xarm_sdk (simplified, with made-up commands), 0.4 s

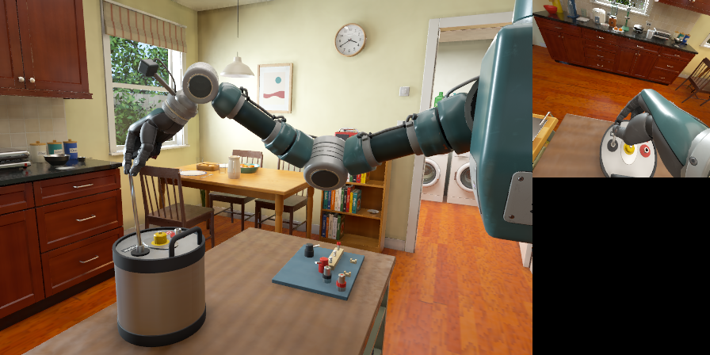R 701 52 1192, 8 41 -91, 98 -19 -1, 1, tips 15 35 124, 16 59 126, 7 44 66, -10 42 58, -22 41 53. Base. Camera 147 521 1310, 46 -87 -19, -88 -47 2
arm.set_servo_cartesian([700.7, 51.8, 1192.4, -179.7, -24.8, 78.7])
arm.set_gripper_position(10)
arm.move_thumb(15.4, 35.4, 124.4)
arm.move_index(15.7, 58.9, 125.6)
arm.move_middle(6.8, 44.2, 65.6)
arm.move_ring(-10.0, 42.2, 57.9)
arm.move_little(-21.8, 41.1, 52.6)
base.move(0.0, 0.0, 0.0)

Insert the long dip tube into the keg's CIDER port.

arm.set_servo_cartesian([695.4, 40.1, 1140.9, -179.8, -27.0, 78.8])
arm.set_gripper_position(0)
arm.move_thumb(16.1, 41.5, 122.6)
arm.move_index(16.6, 52.8, 123.7)
arm.move_middle(6.8, 44.2, 65.7)
arm.move_ring(-10.6, 41.7, 57.3)
arm.move_little(-20.7, 40.2, 52.4)
base.move(-0.1, -0.1, 0.0)
